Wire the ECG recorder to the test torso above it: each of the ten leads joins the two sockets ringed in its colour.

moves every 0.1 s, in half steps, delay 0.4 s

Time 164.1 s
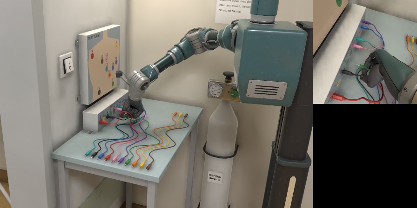C521 R471658614451586488541535585000t518535606i519555608m506545562r490543556l478541551e549571628

R483494508499492493500
R487498504
R491500503
R494500500
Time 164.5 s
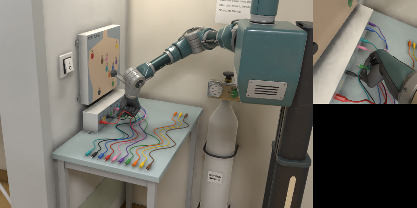C521 R468658616458589484537533587000t518535606i519555608m506545562r490543556l478541551e547571627

R497498500
R499494499
hold
R499494499
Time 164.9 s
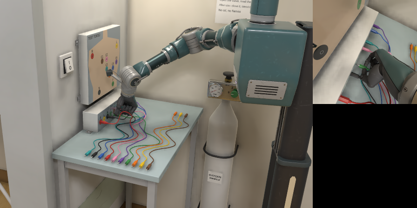C521 R465658618460590482535533588000t518535606i519555608m506545562r490543556l478541551e545571626

hold
R496498499
R496500499
R494500500
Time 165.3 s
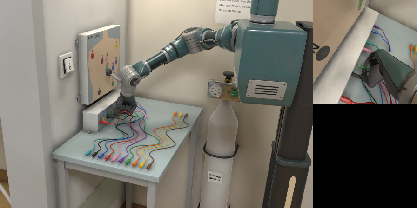C521 R465658618460590482535533588000t518535606i519555608m506545562r490543556l478541551e545571626

hold
hold
R497498500
hold
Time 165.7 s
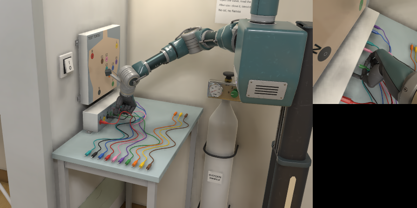C521 R464658618460590482535533588000t518535606i519556608m506545562r490543556l478541551e544571626

hold
hold
R500498497t503522486i505479484m500500501
R500498497500502500500t504527481i506475479
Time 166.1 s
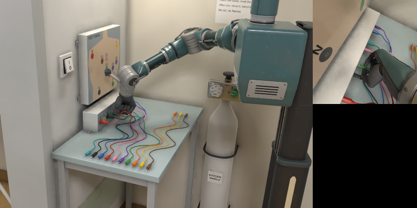C521 R463658618460590482535533588000t518535606i519556608m506545562r490543556l478541551e544571626

R499498496501504501500t504527480
R497496497501504501500i506474478
R496496499500504503500i507474478m500500499
R493496501500504503500
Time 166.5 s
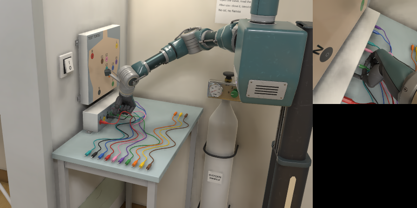C521 R463658618460590482535533588000t518535606i519556608m506545563r490543556l478541551e544571625

R489496503
R486494503
R484494504
R482494504
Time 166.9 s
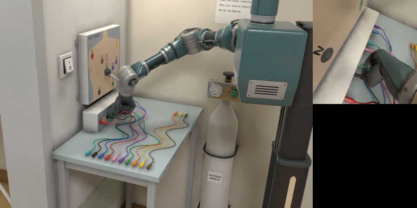C521 R463658618459590483538533587000t517536606i518556608m506545563r490543556l478541551e543571625

R480494505
R482494504
R480492505
R479492507
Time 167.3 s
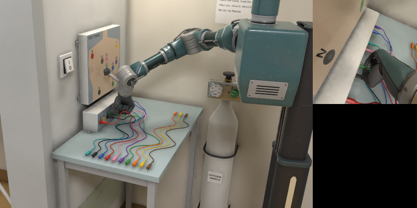C521 R462657618459590484538533586000t516537606i518556609m506545562r490543556l478541551e543571625

R479494507
hold
hold
hold
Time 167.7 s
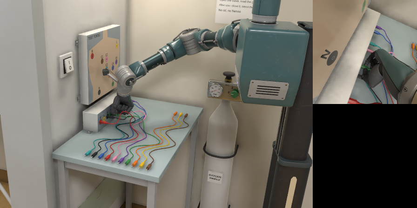C521 R461657619459590484538533586000t515537606i518557609m506545562r490543556l478541551e541572624

R493496501
R504498499500500500500t506520486i505478484
R506498497t502507496i502491496
R504498496501498499500t499500500i500501500
Rt499499500
